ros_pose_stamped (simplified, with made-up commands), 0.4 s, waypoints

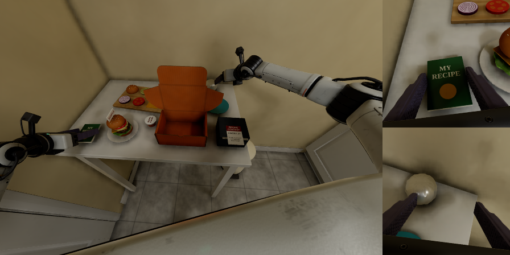R 746 -361 943, 73 -6 -68, -8 -100 0, 109. L 577 363 899, 74 -16 -66, -21 -98 -1, 74. Base. Head -13 52. Camera 144 -17 1353, 61 -14 -78, -22 -97 0
right_pose: {position: {x: 0.7461, y: -0.3607, z: 0.9431}, orientation: {x: 0.916, y: -0.035, z: 0.400, w: 0.016}}
right_gripper: {position: 0.1088}
left_pose: {position: {x: 0.5771, y: 0.3628, z: 0.8985}, orientation: {x: 0.905, y: -0.098, z: 0.413, w: 0.042}}
left_gripper: {position: 0.0740}
base: {forward: 0.0000, left: 0.0000, turn_left: 0.000}
head: {pan: -0.226, tilt: 0.901}

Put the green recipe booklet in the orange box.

right_pose: {position: {x: 0.7761, y: -0.3039, z: 0.9382}, orientation: {x: 0.910, y: -0.006, z: 0.415, w: 0.003}}
left_pose: {position: {x: 0.5716, y: 0.3271, z: 0.9839}, orientation: {x: 0.907, y: -0.104, z: 0.405, w: 0.048}}
left_gripper: {position: 0.0681}
base: {forward: -0.0001, left: 0.0000, turn_left: 0.000}
head: {pan: -0.224, tilt: 0.902}
